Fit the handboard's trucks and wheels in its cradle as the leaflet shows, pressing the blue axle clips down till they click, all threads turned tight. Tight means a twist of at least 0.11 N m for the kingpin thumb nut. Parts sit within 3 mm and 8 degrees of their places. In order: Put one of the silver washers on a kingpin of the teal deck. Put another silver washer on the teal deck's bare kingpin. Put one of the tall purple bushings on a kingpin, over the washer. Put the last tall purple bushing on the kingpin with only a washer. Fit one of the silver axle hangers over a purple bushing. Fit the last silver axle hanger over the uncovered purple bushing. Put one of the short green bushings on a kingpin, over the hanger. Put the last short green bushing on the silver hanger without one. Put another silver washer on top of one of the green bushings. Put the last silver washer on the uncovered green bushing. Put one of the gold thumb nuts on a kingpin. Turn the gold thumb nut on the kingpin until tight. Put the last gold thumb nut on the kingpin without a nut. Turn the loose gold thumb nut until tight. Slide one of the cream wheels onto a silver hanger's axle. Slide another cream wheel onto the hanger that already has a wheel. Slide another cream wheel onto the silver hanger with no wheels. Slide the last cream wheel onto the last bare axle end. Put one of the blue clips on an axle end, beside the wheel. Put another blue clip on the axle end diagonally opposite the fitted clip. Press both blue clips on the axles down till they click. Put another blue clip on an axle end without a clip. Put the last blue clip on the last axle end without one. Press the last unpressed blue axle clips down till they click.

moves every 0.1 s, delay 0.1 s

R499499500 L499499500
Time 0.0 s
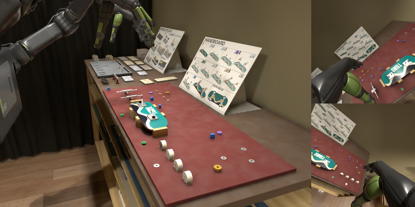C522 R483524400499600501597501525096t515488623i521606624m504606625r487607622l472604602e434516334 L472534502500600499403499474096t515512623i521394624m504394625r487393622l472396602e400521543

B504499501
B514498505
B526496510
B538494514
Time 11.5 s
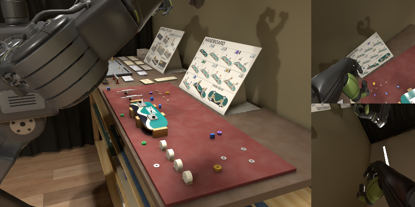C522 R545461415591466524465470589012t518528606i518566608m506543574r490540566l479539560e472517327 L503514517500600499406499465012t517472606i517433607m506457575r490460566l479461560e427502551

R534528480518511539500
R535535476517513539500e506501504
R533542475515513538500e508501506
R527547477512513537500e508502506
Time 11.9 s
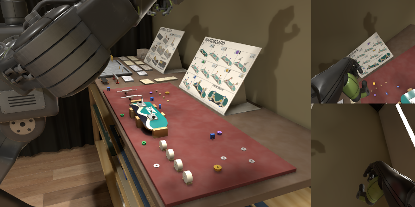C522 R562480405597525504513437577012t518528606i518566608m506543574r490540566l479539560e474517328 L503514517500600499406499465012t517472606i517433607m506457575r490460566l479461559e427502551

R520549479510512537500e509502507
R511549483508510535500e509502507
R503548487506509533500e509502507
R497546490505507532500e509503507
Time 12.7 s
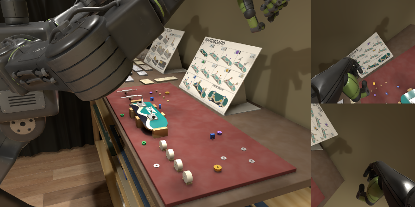C522 R562520394539592498575469559012t518528606i518566608m506543574r490540566l479539560e481520333 L503515517500600499406499465012t517472606i517433607m506457575r490460566l479461560e427502552

R483521501501500520500
R484517501501500517500
R485513501501499515500
R487510500501499512500e505504504
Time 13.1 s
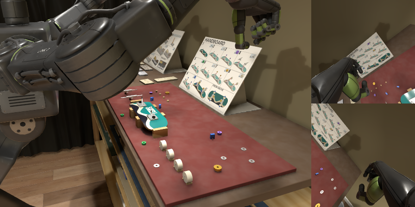C522 R555529394512599500580491559012t518528606i518566608m506543574r490540566l479539560e482520335 L503514517500600499406499465012t517472606i517433607m506457575r490460566l479461560e427502552

R489506500500499509500e505504504
R492504501500499506500
R495501501500499503500
hold
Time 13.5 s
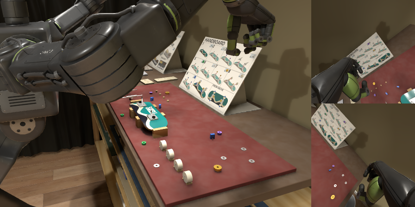C522 R550533394499600501580500560012t518528606i518566608m506543574r490540566l479539560e483521335 L503514517500600499406499465012t517472606i517433607m506457575r490460566l479461560e427501552

hold
hold
hold
R501506501 L496505504500501500500
R503515502 L494513508500502500500
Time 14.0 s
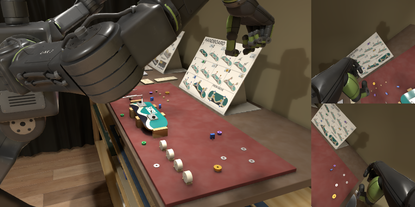C522 R551534394499600500580500560012t518528606i518566608m506543574r490540566l479539560e483522335 L503515518499600499406499466012t517472606i517433607m506457575r490460566l479461559e427502552

R506528504 L490526516500504500500
R509539505 L486536521500506500500
R511548505 L483542525500508500500
R512550504 L482544525500508500500
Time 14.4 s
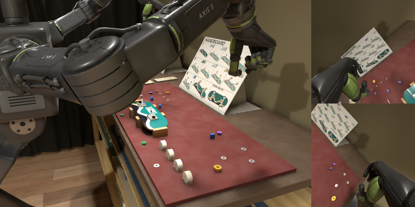C522 R555553396499600500580501560012t518528606i518566608m506543574r490540566l479539560e483527334 L497532527499600500403499475012t517472606i517433607m506457575r490460566l479461560e418513561

R512551504 L482545525499508500500
R512551504 L483544525499508500500
R512551504e504512504 L483544525500508500500e464523513
R513550504e505511507 L483545525500507500500
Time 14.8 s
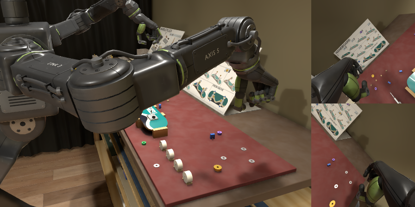C522 R560572398499600500580501560012t518528606i518566608m506543574r490540566l479539560e484534335 L491549536500600500401499485012t517472606i517433607m506457575r490460566l479461560e403525568

R513550504 L483544524500507500500
R512549504 L483544524500508500500
R511545504 L485540522500507500500
R509539503 L487535518500505500500
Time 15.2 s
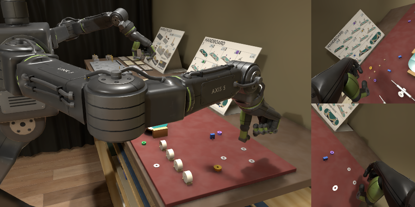C522 R567596400499600500580501560012t518528606i518566608m506543574r490540566l479539560e487540339 L483570548499600500400499497012t517472606i517433607m506457575r490460566l479461560e389533570

R505528502 L491526511500503500500
R502516500 L495516505500502500500
R500507499 L498507501
R499502499500501500500
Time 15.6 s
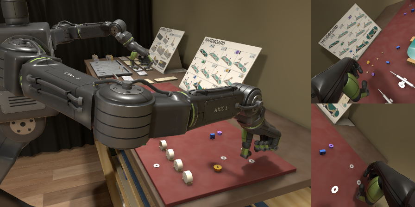C522 R568603400499600500580501560012t518528606i518566608m506543574r490540566l479539560e488544341 L482577550499600500400499500012t517472606i517433607m506457575r490460566l479461560e385535570

hold
hold
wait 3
R500498499 L500499499
hold
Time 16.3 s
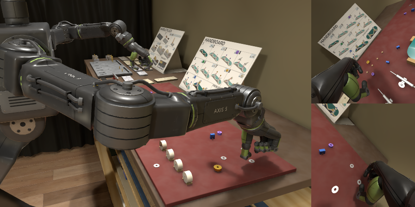C522 R568603400499600500580501560012t518528606i518566608m506543574r490540566l479539560e489544341 L482577550499600500400499499012t517472606i517433607m506457575r490460566l479461560e385535570

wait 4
R499499500
hold
hold
R499506501
R500513502500499501500
R500515502
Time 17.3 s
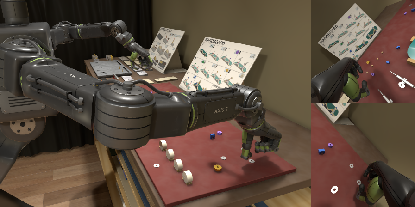C522 R568606400498600500580501560012t518528606i518566608m506543574r490540566l479539560e489545342 L482577550499600500400499499012t517472606i517433607m506457575r490460566l479461560e385535570

R500512501
R499507500
hold
Rt499500500i499501501
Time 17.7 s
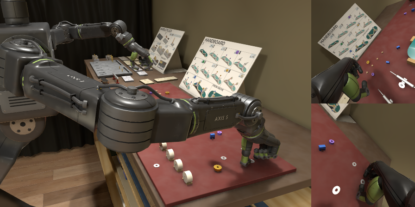C522 R568609401499600500580501560011t518528606i518566607m506543574r490540566l479539560e489546343 L482577550499600500400499499012t517472606i517433607m506457575r490460566l479461560e385535570

R499502499
R499502499499500500500t499499501
R498500499i499502502e502496501
R498498499
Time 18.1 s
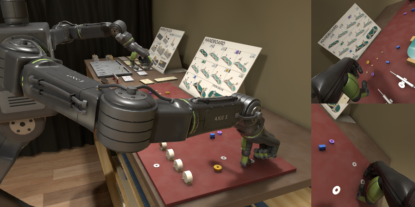C522 R568609401499600499580501560012t517527606i517566607m506543574r490540566l479539560e490546343 L482577550499600500400499499012t517472606i517433607m506457575r490460566l479461560e385535570

R498497499
R499498499
R499500499
Rt501505499i501495500
R499501500
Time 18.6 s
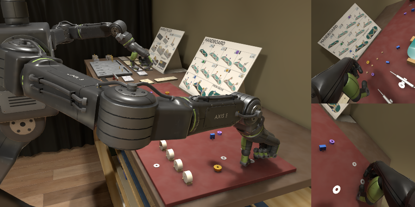C522 R568608400499600499580501560013t517527607i517567608m506543574r490540566l479539560e489545342 L482577550499600500400499499012t517472606i517433607m506457575r490460566l479461560e385535570

R499502500i501494500
Rt500502500i500495500
Ri500495500
Rt500501501i501495500
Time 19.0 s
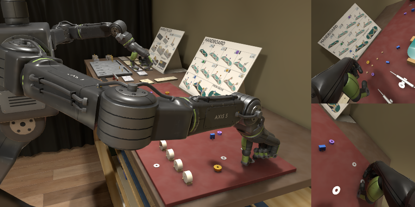C522 R568608401499600499580501560004t517533606i518560608m506543574r490540566l479539560e490545343 L482577550499600500400499499012t517472606i517433607m506457575r490460566l479461560e385535570

Rt500502501i501495500
Rt500503501i501495500
Rt500503501i500499500
Rt500503500i500500499
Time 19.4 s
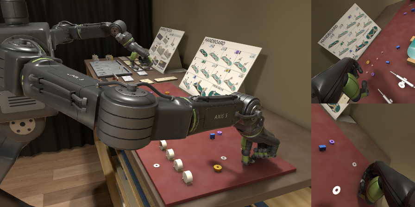C522 R568608401499600499580501560000t517535606i519557609m506543574r490540566l479539560e490545343 L482577550499600500400499499012t517472606i517433607m506457575r490460566l479461560e385535570

R498497498t500498500i500498499l500500499
R498490499t500500499i500495498m500500499r500501499l500500498
R497479502t501501499i501495498m500500497r500500497l501500497
R493472507t501503498i501496498m500500497r500500497
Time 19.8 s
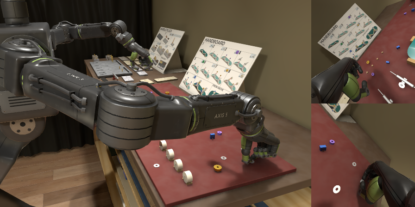C522 R568606401498600499580502560000t517536606i519554607m506543573r490540565l478539559e489544342 L482577550499600500400499499012t517472606i517433607m506457575r490460566l479461560e385535570

R484477516t500503501i500497501m500500502r500500502l500500501
R474485526t500503501r500500503l500500502
R466491534
R461490539t500504500e502495502
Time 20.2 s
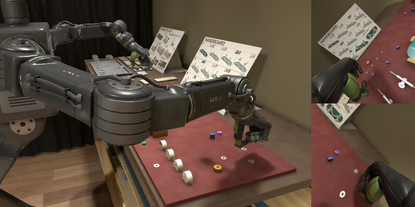C522 R558597411499600499580501560000t518539606i519552608m507543574r490540566l479539559e488541340 L482577550499600500400499499012t517472606i517433607m506457575r490460566l479461560e385535570

R459490541t500502500e505495506
R459491541t500502499i501497498m500501499r500500499l500500499e507497509 L499499500
R459491542m500500497r500500497l500500498e510500514
R460490541m500500497l501500497e513500520
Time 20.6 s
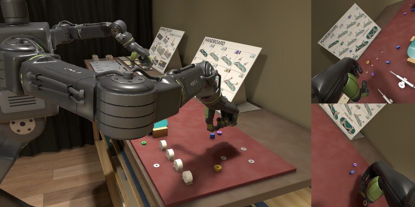C522 R540593429499600499580501560000t518540606i520551608m507543573r490540565l478539558e491540344 L482577550499600500400499499012t517472606i517433607m506457575r490460566l479461560e385534570

R460491540m500500497r500500497e514499522
R460490540m500500497r500501498l500501498e516497528
R459490541r500501498
R459490541
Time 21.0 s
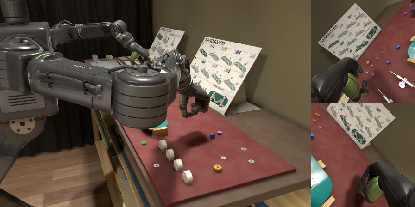C522 R526590444499600499580501560000t518540606i520551608m507543569r490540562l479540556e497539355 L482577550499600500400499499012t517472606i517433607m506457575r490460566l479461560e385535570

R460490540r500501499
R461490540m500501499
R460491540e512494551
R460491540
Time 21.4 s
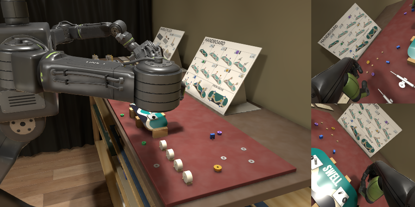C522 R506586464499600499580502560000t518540606i520551608m507544568r490541561l478540555e504538374 L482577550499600500400499499012t517472606i517433607m506457575r490460566l479461560e385534570

R461490540
R461492538
R467496532i500498499e498496549
R474503525 Le500503501
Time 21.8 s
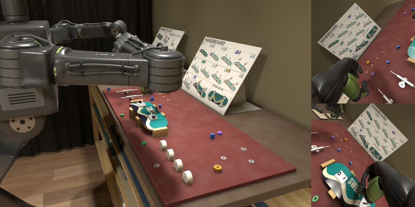C522 R491583480499600499580501560000t518540606i520551608m507544568r490541561l478540555e504537397 L482577550499600500400499499012t517472606i517433607m506457575r490460566l479461560e385534570

R484509514500500500500
R494510505
R498510499
hold
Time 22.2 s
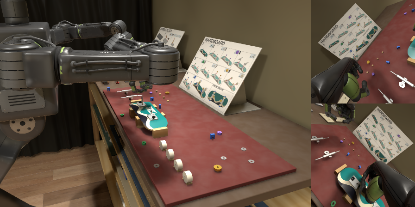C522 R486587485499600499580502560000t518540606i519551608m507544568r490541561l478540555e503538402 L482577550499600500400499499012t517472606i517433607m506457575r490460566l479461560e385534570

Rt500501499
hold
hold
R500499499
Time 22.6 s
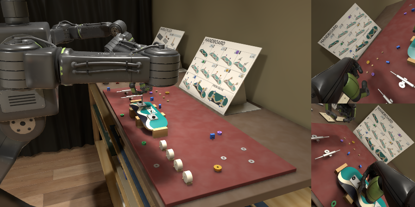C522 R486587485499600499580501560000t517539606i519551608m507544568r490541561l478540555e503539403 L482577550499600500400499499012t517472606i517433607m506457575r490460566l479461560e385534570

R501495498t500500499i500500499m500500501
R502487497t500495502i499507500m500500502r500500502l501500501
R507483490t500490500i498514500m500501503l500500502
R516486480t500489500i498515500m500500502r500500503l500500503
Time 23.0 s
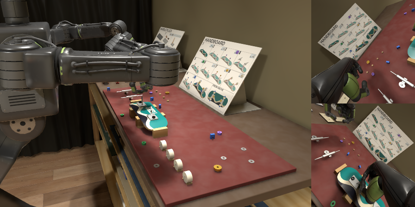C522 R487584485499600499580501560000t517536607i519555607m507544569r490541562l479540556e504537400 L482577550499600500400499499012t517472606i517433607m506457575r490460566l479461560e385534570

R526494470m500500502l500500502
R533503462m500499504r500500502
R536508458i500500501l500499501
R538509457i500499500r500499501e493505447
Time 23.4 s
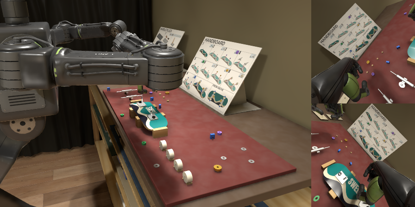C522 R499583471499600499580502560013t517527606i517567607m507544573r490541565l478540558e504538381 L482577550499600500400499499012t517472606i517433607m506457575r490460566l479461560e385534570

R538509457e490501448
R537509457r500499501l501500501
R538509457
R538507457
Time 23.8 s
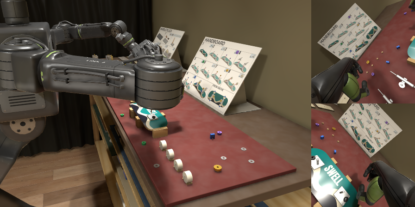C522 R518588451499600499580502560013t517527606i517566607m507544574r490540566l479539560e499539359 L482577550500600500400500499012t517472606i517433607m506457575r490460566l479461560e385535570

R539509457
R539510457
R538509457e484500474
R538509457500500500500e486499479
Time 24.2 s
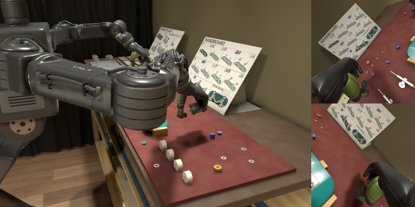C522 R535592433498600499580502560013t517527606i517566607m507544574r490540566l479539560e492540345 L482577550499600500400499499012t517472606i517433607m506457575r490460566l479461560e385534570

R538509457e488499483
R538509457
R538508458
R539509457
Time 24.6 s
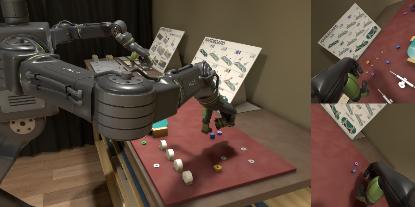C522 R552597415498600499580502560013t517527606i517566607m507544574r490540566l479539560e488540339 L482577550499600500400499499012t517472606i517433607m506457575r490460566l479461560e385534570

R536508461
R531507466
R522507476
R511509486
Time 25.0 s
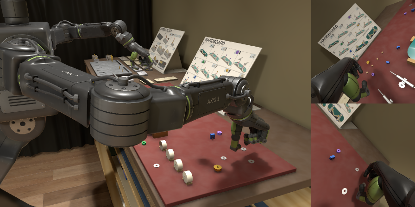C522 R564600401498600499580502560013t517527606i517566607m507544574r490540566l479539560e488542340 L482577550499600500400499499012t517472606i517433607m506457575r490460566l479461560e385534570

R504507494
hold
R499500500
hold
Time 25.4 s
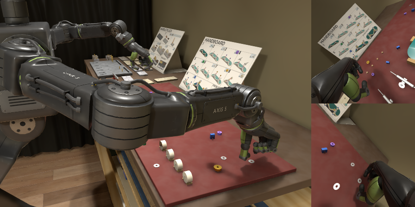C522 R566603399498600499580502560013t517527606i517566607m507544574r490540566l479539560e488543340 L482577550499600500400499499012t517472606i517433607m506457575r490460566l479461560e385534570

hold
hold
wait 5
R502505502
R504510504
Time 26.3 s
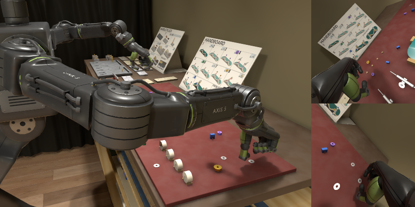C522 R567605399498600499580502560013t517527606i517566607m507544574r490540566l479539560e488544340 L482577550499600500400499499012t517472606i517433607m506457575r490460566l479461560e385534570

R502513503
R500511501t500505500i501495500e502502503
R499507500e503500503
R500502500i500495500
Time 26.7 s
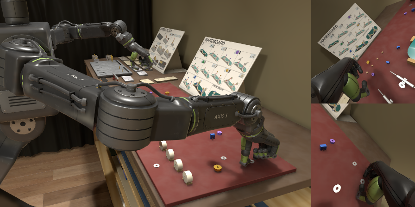C522 R568608400498600499580502560007t518531606i518563607m507544574r490540566l479539560e489545342 L482577550499600500400499499012t517472606i517433607m506457575r490460566l479461560e385535570

R499501499t500502500i500496500
Ri500496500
Rt500502500i500496500
Rt500503500i500496500
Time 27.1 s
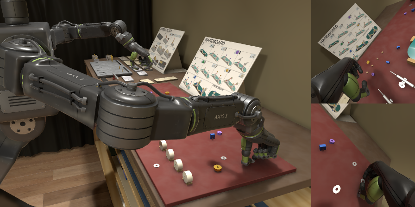C522 R568608400499600499580502560003t517533606i518559607m507544574r490540566l479539560e489545342 L482577550499600500400499499012t517472606i517433607m506457575r490460566l479461560e385534570

Rt500503500i500496500
Rt500500499i500499499
Rt501503498i501497498m500500497r500500498l500500498
Rr500500497l500500497
